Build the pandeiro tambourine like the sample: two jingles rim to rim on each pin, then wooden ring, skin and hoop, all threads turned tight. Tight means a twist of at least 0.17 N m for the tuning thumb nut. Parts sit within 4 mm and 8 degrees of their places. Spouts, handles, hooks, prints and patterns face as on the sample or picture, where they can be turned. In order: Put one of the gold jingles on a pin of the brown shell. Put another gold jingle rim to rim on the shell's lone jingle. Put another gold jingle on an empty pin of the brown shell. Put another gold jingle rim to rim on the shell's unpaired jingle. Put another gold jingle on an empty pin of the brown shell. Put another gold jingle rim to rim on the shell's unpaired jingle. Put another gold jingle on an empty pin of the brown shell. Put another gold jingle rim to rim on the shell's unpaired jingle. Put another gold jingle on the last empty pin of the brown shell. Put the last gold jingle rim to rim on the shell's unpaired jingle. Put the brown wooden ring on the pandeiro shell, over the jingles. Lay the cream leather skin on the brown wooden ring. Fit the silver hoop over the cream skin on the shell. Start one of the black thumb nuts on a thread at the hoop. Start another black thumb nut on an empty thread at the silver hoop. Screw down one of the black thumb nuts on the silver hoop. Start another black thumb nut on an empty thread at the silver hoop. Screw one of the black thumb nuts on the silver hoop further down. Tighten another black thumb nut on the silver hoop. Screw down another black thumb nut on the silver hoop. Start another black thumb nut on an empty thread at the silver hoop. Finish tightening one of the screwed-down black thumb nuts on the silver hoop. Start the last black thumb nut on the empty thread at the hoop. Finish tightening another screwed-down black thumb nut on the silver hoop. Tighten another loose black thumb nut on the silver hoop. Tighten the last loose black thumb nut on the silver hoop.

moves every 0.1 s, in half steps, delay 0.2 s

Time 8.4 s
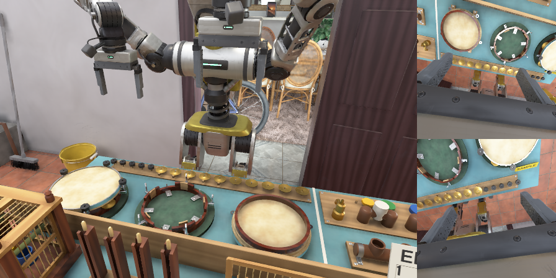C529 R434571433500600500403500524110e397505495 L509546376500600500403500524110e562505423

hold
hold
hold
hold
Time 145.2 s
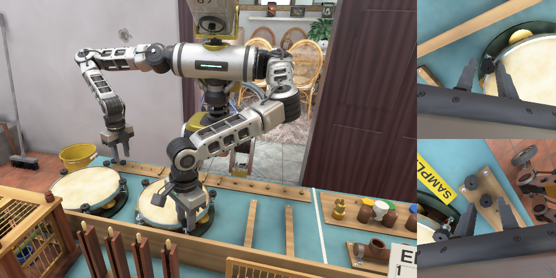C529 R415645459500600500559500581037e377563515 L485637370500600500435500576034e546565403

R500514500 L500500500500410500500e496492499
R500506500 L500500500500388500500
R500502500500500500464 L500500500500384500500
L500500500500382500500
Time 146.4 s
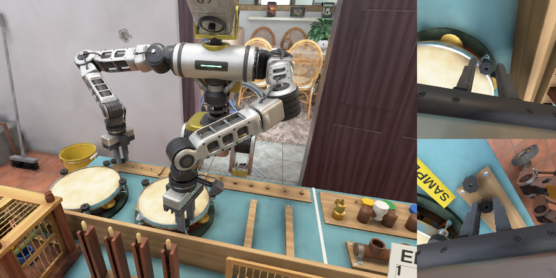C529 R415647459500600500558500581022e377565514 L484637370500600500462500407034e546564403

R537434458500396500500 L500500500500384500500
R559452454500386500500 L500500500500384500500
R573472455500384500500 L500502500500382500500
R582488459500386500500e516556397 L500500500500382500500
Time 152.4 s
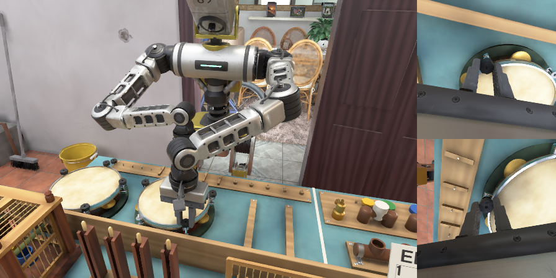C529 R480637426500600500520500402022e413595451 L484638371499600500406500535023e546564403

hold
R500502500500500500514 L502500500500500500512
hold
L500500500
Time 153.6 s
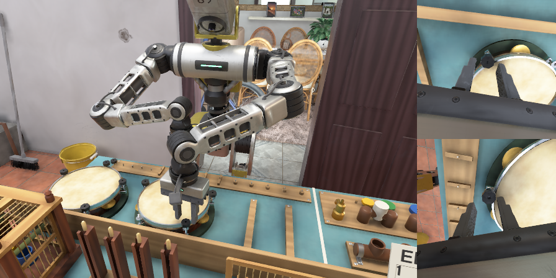C529 R476633428500600500520500402036e411594451 L485633371500600500404500527036e547562403

R404498545500416500500 L519494528500386500500e530482497
R402500545500416500500 L517498529500384500500e529482499
R403500547502416501500 L518500531500384500500e527484500
R404500547502416501500 L518500531500386500500
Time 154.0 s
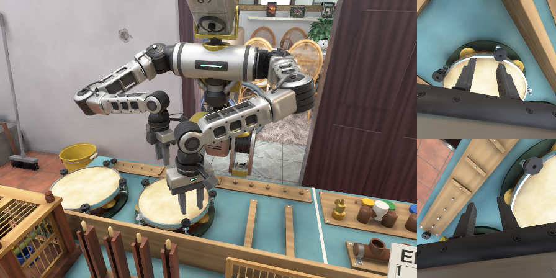C529 R457631437500600499570499428036e394587465 L488630377500600499414500449036e553558402

R404500545500414500500 L520500530500386502500
R403502547500414500500 L518500531500386502500
R402500547500414500500 L520500530500384500500
R402500545500416500500 L518500531502384500500
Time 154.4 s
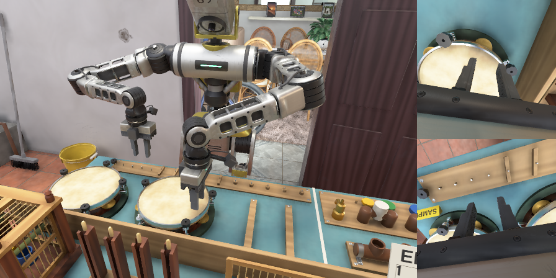C529 R436632447500600500598500482036e380576487 L492630384500600499480499402036e559556402

R402502545500416500500 L518500531502386500500e517484502
R406508544500414500500 L518500531500386500500e517486502
R420530536500416500500 L518500531500386500500e523492502
R439552528500424502500 L520500530500386500500e521490503
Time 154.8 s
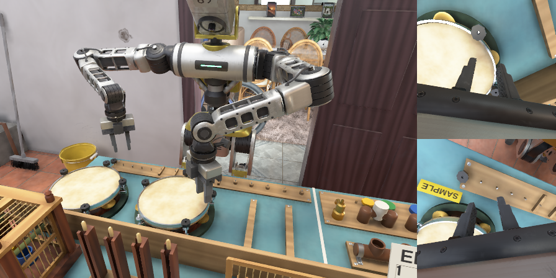C529 R416632456501600500591500542036e377562513 L496630390500600500559500419036e563553402

R465556517500444502500 L519502528500384500500
R487542505500468500500 L517502529500390500500
R498522500500486500500 L515506525500412500500
L511508520502440500500
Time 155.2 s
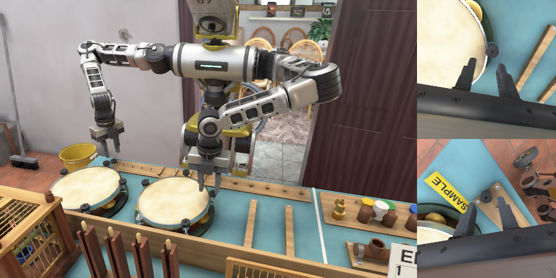C529 R405642461500600500561500579036e378557522 L500630396500600499599500490036e568551403

L507506511502470500500
L503502503500490500500
hold
hold
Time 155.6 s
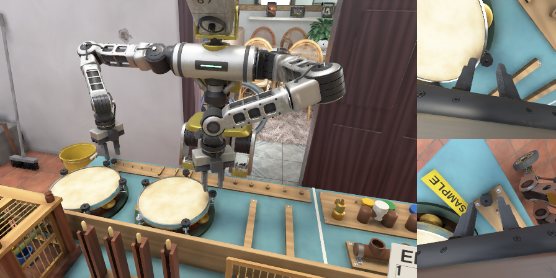C529 R405643461500600500559500581036e378558521 L502631400500600500596500527036e570551403

R502506500
R502514500
R500522500
R500526498
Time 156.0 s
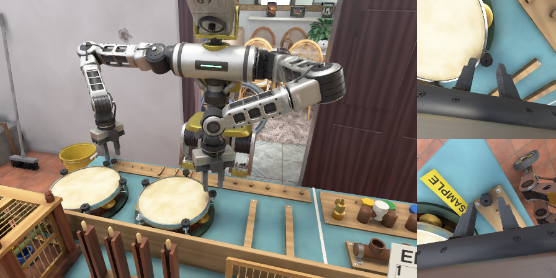C529 R405644461500600500559500581036e378558521 L502631400500600500596500527036e570551403

R500522498
R500514500
hold
R500502500500500500464 L500502500
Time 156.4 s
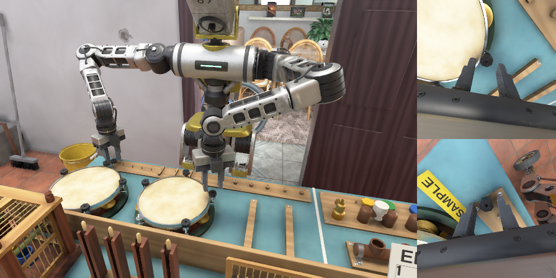C529 R405649461500600500559500581036e378560519 L502631400500600500596500527036e570551403

L500508500
L500514500
L500522500
R500498500 L500526500
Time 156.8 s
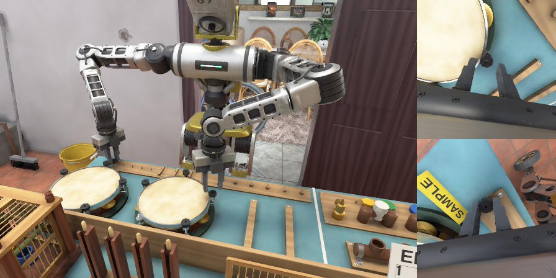C529 R405649461500600500559500581022e378560518 L502632400500600500596500527036e570552403

R500488500 L500522500
R500474500500498500500 L500514500
R503450495500484500500
R511432485500466500500 L500502500500500500464
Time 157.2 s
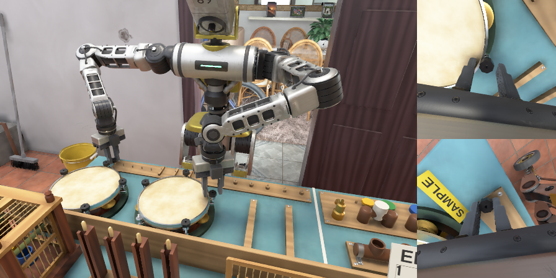C529 R405648461500600500559500581022e378560519 L502637400500600500596500527036e569554403

R522426464500444500500
R533432442500430500500
R544452421500422500500
R550474411500422500500e494548394 L498500500500508500500
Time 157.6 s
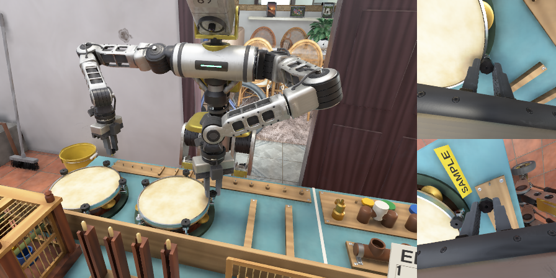C529 R408634456500600500532500595022e378558519 L502637400500600500596500527023e569555403

R553490406500422500500e504544384 L498500500500548500500
R550496405500422500500e514538383 L498500500500590500500
R552502404500422500500 L500500500500612500500
R552502404498422500500 L500500500500616500500e500498500
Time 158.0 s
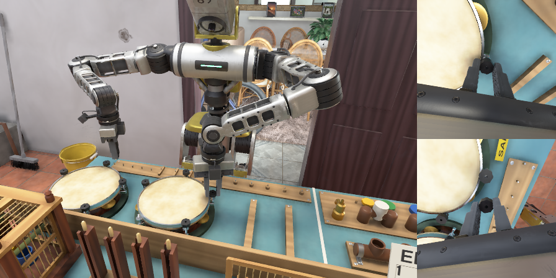C529 R419628437500600500475500597022e377567499 L502637400500600500600500504023e569555403

R552500404498422499500 L500500500500616500500
R552500404500422498500 L500500500500616500500
R552500404500422500500 L500500500500616500500e498494500
R552500404498422500500 L500500500500616500500
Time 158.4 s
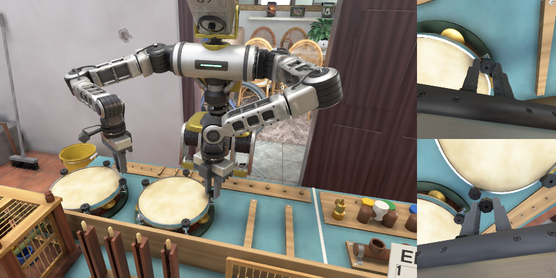C529 R430629417500600500426500568022e383573475 L502637400500600500570500428023e569554403

R553500406498420500500 L500500500500616500500
R553500406498422499500 L500500500500618500500
R551500409498424499500 L500500500500618500500
R545500417498430500500 L500500500500616498500e494494500
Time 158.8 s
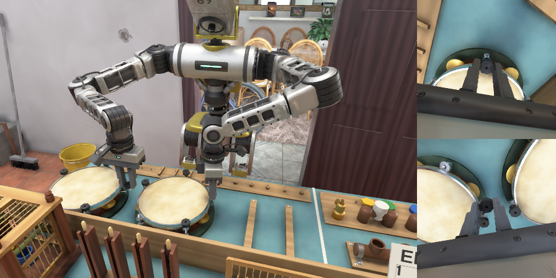C529 R441629396500600501401500516022e396575456 L502637400500600500492500400023e569554403

R533500436498450500500 L500500500500616498500
R521500460498470500500 L500500498500616500500
R509500479498486500500 L500500498500616500500
R505500488 L500500498500610500500
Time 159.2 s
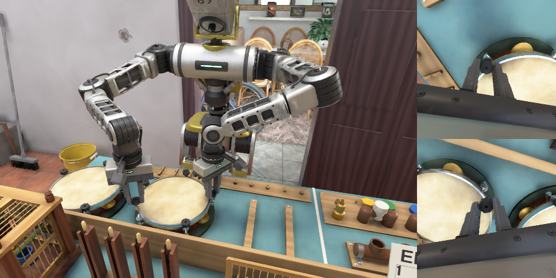C529 R450629381500600500404500473022e410573442 L502637400500600500420500440023e568554403

L500500498500572500500
hold
R500500500
hold
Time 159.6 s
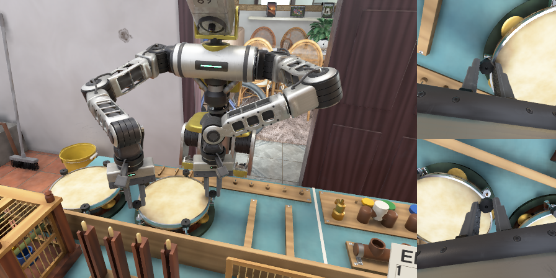C529 R451629379500600500405500469022e413573440 L502637400500600500400500498023e569554403

R500502500
R500510500
R498518500
R499522502
R500524500 L498500500500502500513
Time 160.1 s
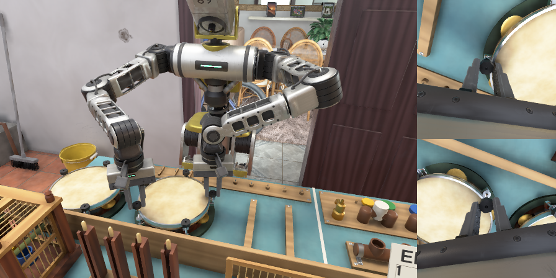C529 R451630379500600500405500470022e413573441 L502637400500600500400500498023e569554403

R500522500
R500518500 L500502500
R500516500
R500514500 L502498500
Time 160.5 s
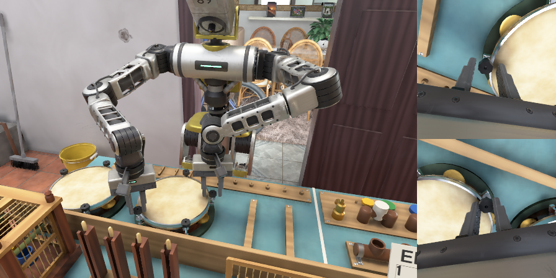C529 R451635379500600500405500470022e414575441 L502637400500600500400500499036e568554403

R500508500 L500486500
R500502500500508500500 L499476502500494500500e502478501
R500502500500548500500 L494472508500456500500
R500502500500592500500 L489474513500414500500
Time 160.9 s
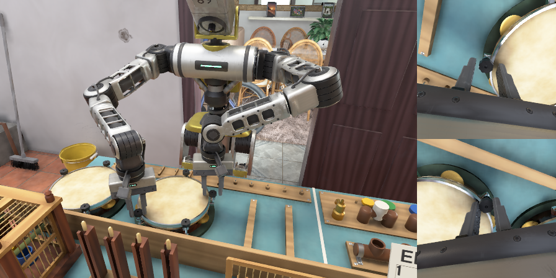C529 R451637379500600500405500470022e414576441 L502636400500600500400500498036e569554403

R502502500500616500500 L484478518500392500500
R502502500500620500500 L481486523500386500500
R500502500500620498500 L478494526500382500500e479490499
R500502500500622500500 L478498526500382500500e471490499
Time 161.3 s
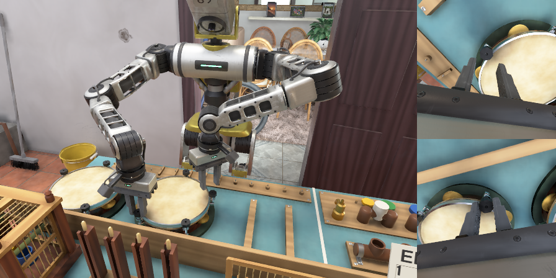C529 R451637379500600500406500535022e415577441 L500631403500600500419500441036e567550403

R500502500500622500500 L478498526500382500500
R500502500500620500500 L478500526500384500500
R500502500500620500500 L476502529500384500500
R500502500500622500500 L476500529500382500500
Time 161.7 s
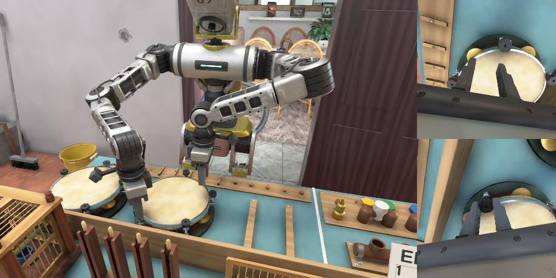C529 R451637379500600500467500594022e415579441 L495630409500600500492500400036e562548403

R500502500500620500500e507518502 L478500526500382500500e471492501
R500502500500620500500 L478500526500382500500
R500502500500620500500 L476500527500382500500
R500502500500620500500 L476500527500382500500
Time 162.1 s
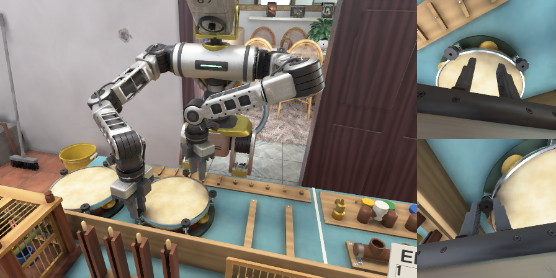C529 R451637379500600500552500586022e416582442 L490630414500600500570500428036e556548403

R500502500500620500500 L478500526500384500500
R500502500500622500500 L478500526500384500500e470494505
R500502500500622500500 L478500526500382500500
R500502500500620500500 L478500526500386500500
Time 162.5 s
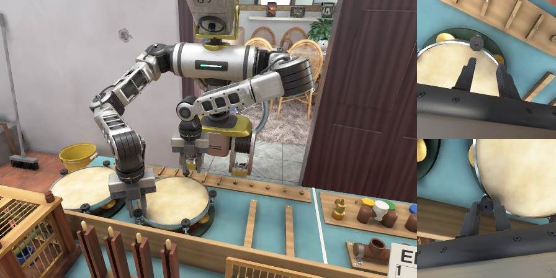C529 R451637379500600500599500515022e417584442 L485630420500600500600500505036e550548403

R500502500500620500500 L481504521500410500500
R500502500500620500500 L485508516500440500500
R500502500500620500500e516522504 L492506510500468500500
R500502500500620500500
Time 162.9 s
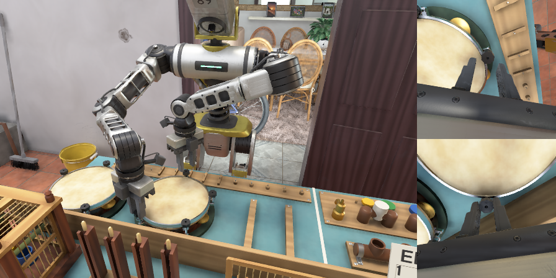C529 R451637379500600500574500433022e418588443 L481631425500600500571500570036e544547404

R500502502500620500500 L500502500
R500502502500620500500
R500502500500620500500
R502502500500612500500
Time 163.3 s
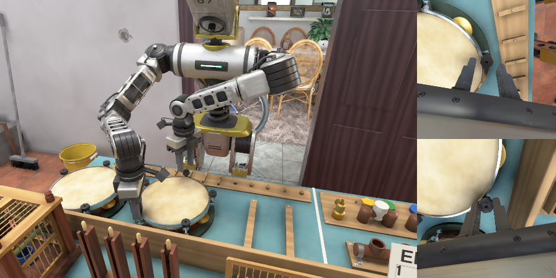C529 R451637379500600500496500400022e421592444 L480631426500600500565500576036e542547405

R502502500500572500500
R500502500500528500500
hold
hold
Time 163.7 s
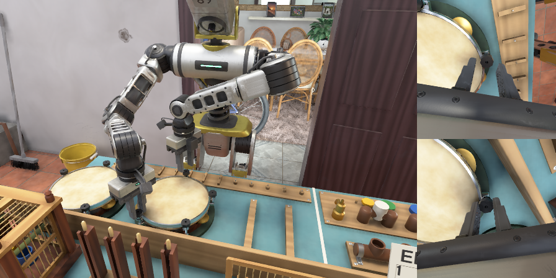C529 R451637379500600500437500423022e423595444 L480631426500600500565500576036e542547405

R500502500500500500511 L500506500
L500512500
L500520500
R500500500500490500500 L500524500
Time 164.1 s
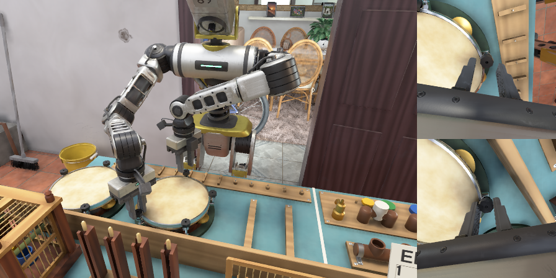C529 R451637379500600500436500423034e423595445 L480632426500600500565500576036e542548405

R500500500500452500500 L500520500
R500498498500410500500 L500514500
R500498498500388500500
R500500498500386500500 L500502500500500500464
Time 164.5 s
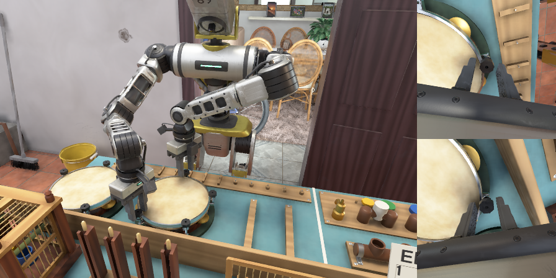C529 R451637379500600500455500411033e423594445 L480636426500600500565500576036e541550405

R500500500502386500500
R502498500500384500500e493488498
R500500500500384500500
R500502500500384500500 L500500498498508500500
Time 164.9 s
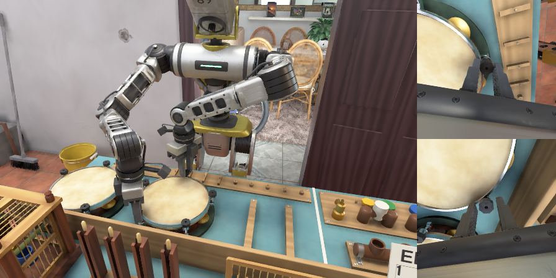C529 R451637379500600500536500407033e420590443 L480637426500600500565500576023e541551405

R500500498500384498500 L500500498500548500500
R500500500500384500500 L500500498500592500500
R500498500500384500500 L500500498500614500500
R502500500500384500500 L500500498500620500500
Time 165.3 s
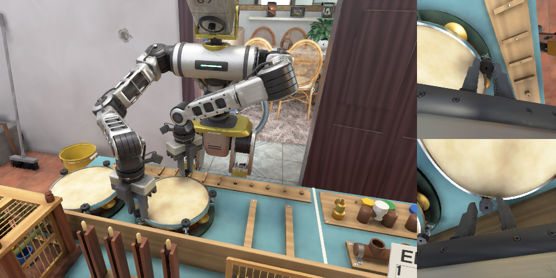C529 R451637379500600500594500466033e418587443 L480637426500600500581500559023e541551404

R502500500500386500500 L500500498500620500500e500496500
R500502500500384500500 L500500498500620500500
R500500500500384500500 L500500500500620500500
R500500500502384500500e498494499 L500500500500620500500
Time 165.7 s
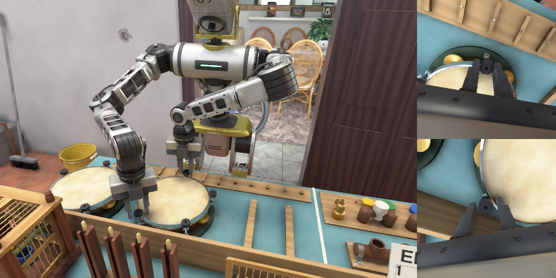C529 R451637379500600500588500547033e417584442 L480637426500600500597500477023e541551404

R500500500502384500500 L500500500500620500500
R500500500500384500500 L500500498500620500500e502498500
R500498500500384500500 L500500498500620500500
R500500502500384500500 L500500498500620500500
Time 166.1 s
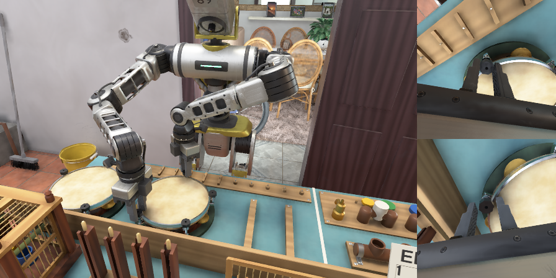C529 R451637379500600500522500597033e416582442 L480637426500600500544500410023e541551404

R500502500500386500500 L500500500500620500500
R498500500500386500500 L500500500500620500500
R500500500502384500500 L500500500500620500500e500498500
R500500500502384500500 L500500498500622500500
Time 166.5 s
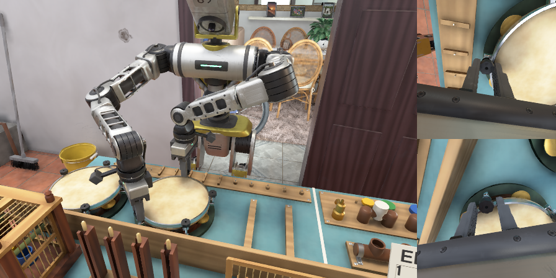C529 R451637379500600500442500582033e415579441 L480637426500600500460500409023e542552404

R500500500500384498500 L500500498500622500500
R498500500500392500500 L500500498500620500500
R498500500500432500500 L500500498500620498500e498498500
R502500500500474500500 L500500498500620498500
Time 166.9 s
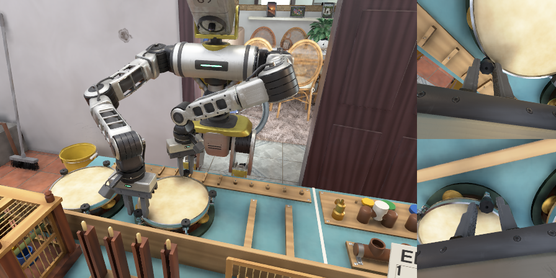C529 R451637379500600500401500511033e415577441 L480637426500600500404500473023e542552404

L500500498500620500500
L500500498500620500500
L500500498500620500500e498494500
L500500498500620500500
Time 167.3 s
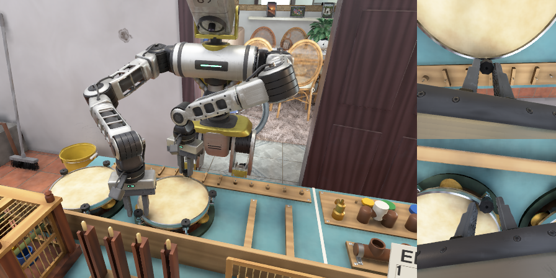C529 R451637379500600500400500491033e414576441 L480637426500600500418500557023e542552404

L500500498500620500500
L500500498500612500500
L500500498500572500500
hold
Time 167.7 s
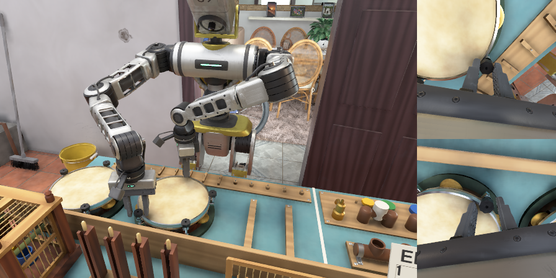C529 R451637379500600500400500491033e414576441 L480637426500600500490500600023e542551404

hold
hold
R500500500500500500467 L500500498500500500511
hold
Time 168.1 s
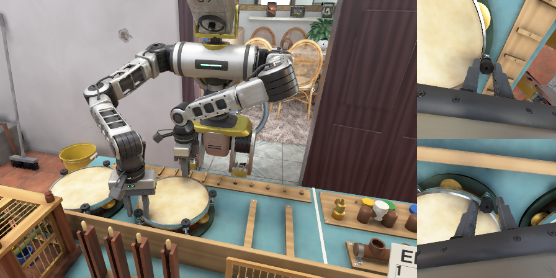C529 R451637379500600500400500491033e414576441 L480637426500600500512500599023e542552404

hold
L500500502
R500500500500524500500e500512502 L500500502500474500500
R500500500500570500500 L500500502500428500500
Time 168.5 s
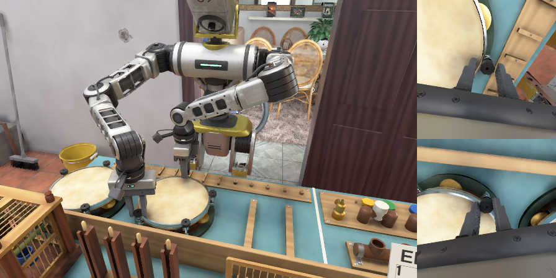C529 R451637379500600500400500491022e414576441 L480637426500600500512500599034e542552404

R502500500500604500500 L500500500500396500500e500496500
R502500500500614500500 L500500500500384500500
R502500500500616500500 L500500500500382500500
R500500500500616500500 L500502500500382500500
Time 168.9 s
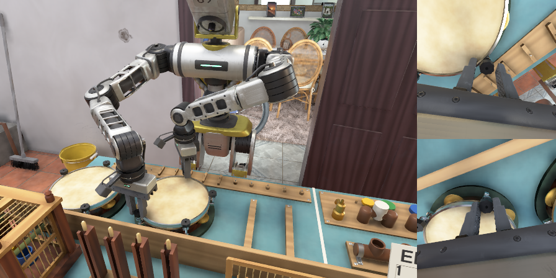C529 R451637379500600500410500543022e415578441 L480637426500600500459500591034e542552404

R500500500500616500500 L500500500500382500500e500498500
R500500500500616500500 L500500500500384500500
R500500500500616500500 L500500500500384500500
R500500500500616500500 L500500500500382500500e500498500
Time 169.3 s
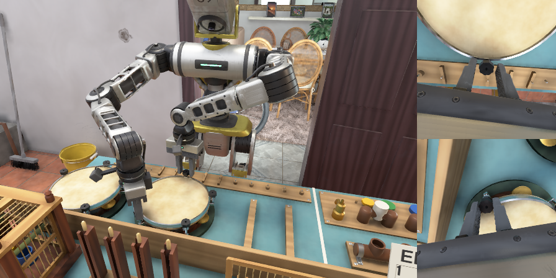C529 R451637379500600500473500596022e415579442 L480637426500600500404500528034e542552404

R500500500500616500500 L500500500500382500500
R500500500500616500500 L500500502500382500500
R500500500500616500500e505518503 L500500502500382500500
R500500500500616500500 L500500500500384500500e500496500
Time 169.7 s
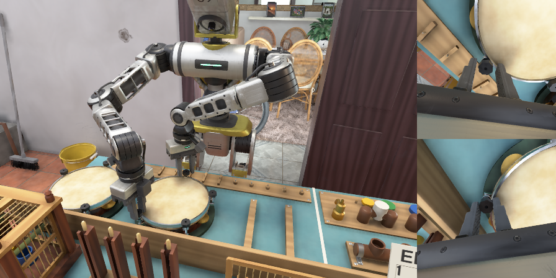C529 R451637379500600500554500584022e416581442 L480637426500600500416500446034e542551404

R500500500500616500500 L500498500500384500500
R500500500500616500500 L500498500500382500500
R500500500500616500500 L500502500500382500500
R500500500500616500500 L500502500500382500500e500498500
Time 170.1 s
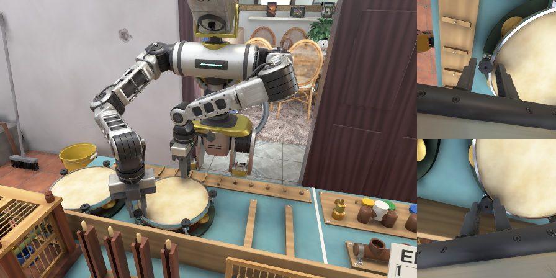C529 R451637378500600500599500515022e417584443 L480637426500600500486500401034e542551404

R500500500500616500500e509522502 L500500500500384500500
R500500502500616500500 L500498500500384500500
R500500502500616500500 L500500500500382500500e500498500
R500500502500616500500 L500498500500382500500
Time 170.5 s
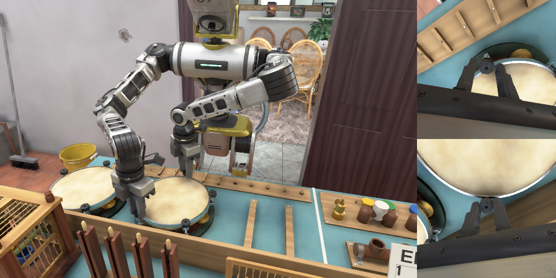C529 R451637379500600500577500436022e419587443 L480637426500600500565500424034e542551404

R500500502500616500500 L500500500500408500500
R502500500500618500500 L500500500500454500500
R502500500500616500500 L500500500
R502500500500616500500
